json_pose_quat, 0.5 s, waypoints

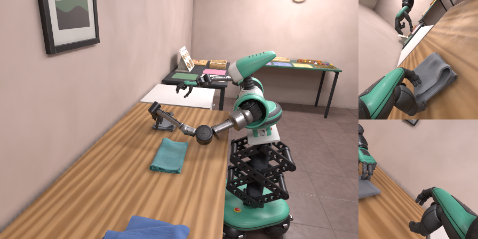R 573 -199 954, 51 17 -85, 80 26 53, 50, tips 15 14 124, 23 79 125, 7 79 125, -10 40 66, -22 39 60. L 656 127 834, 17 -21 -96, 0 98 -22, 44, tips 15 -17 124, 24 -76 125, 6 -76 125, -10 -40 66, -22 -39 60. Base. Camera 215 1651 1540, 18 -90 -39, -98 -21 3
{"right": {"position": [0.573, -0.199, 0.954], "rotation": [0.160, 0.563, 0.778, 0.227], "gripper": 0.050, "thumb": [0.015, 0.014, 0.124], "index": [0.023, 0.079, 0.125], "middle": [0.007, 0.079, 0.125], "ring": [-0.010, 0.040, 0.066], "little": [-0.022, 0.039, 0.060]}, "left": {"position": [0.656, 0.127, 0.834], "rotation": [0.084, -0.007, 0.990, -0.109], "gripper": 0.044, "thumb": [0.015, -0.017, 0.124], "index": [0.024, -0.076, 0.125], "middle": [0.006, -0.076, 0.125], "ring": [-0.010, -0.040, 0.066], "little": [-0.022, -0.039, 0.060]}, "base": [0.000, 0.000, 0.000]}

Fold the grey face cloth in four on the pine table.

{"right": {"position": [0.573, -0.198, 0.954], "ring": [-0.010, 0.041, 0.065], "little": [-0.021, 0.039, 0.060]}, "left": {"position": [0.656, 0.127, 0.827], "rotation": [0.085, -0.012, 0.990, -0.108], "thumb": [0.015, -0.018, 0.124], "little": [-0.021, -0.040, 0.060]}}
